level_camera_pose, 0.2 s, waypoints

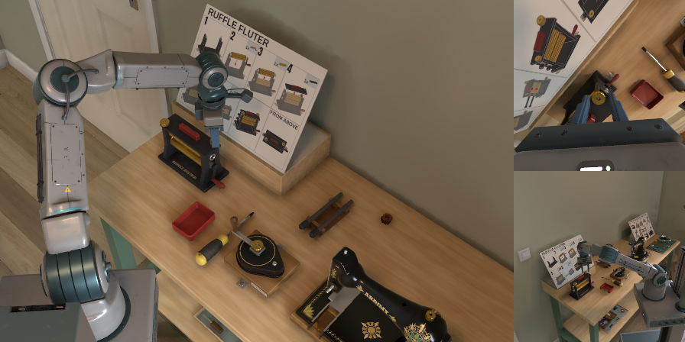R -108 1147 1118, 0 100 -1, 9 -1 -100, 35. Base. Camera 1305, 0 75 66, 100 0 0
R473787529500600499509499400035 B500500500

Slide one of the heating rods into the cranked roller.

R477783526503600500514500401035
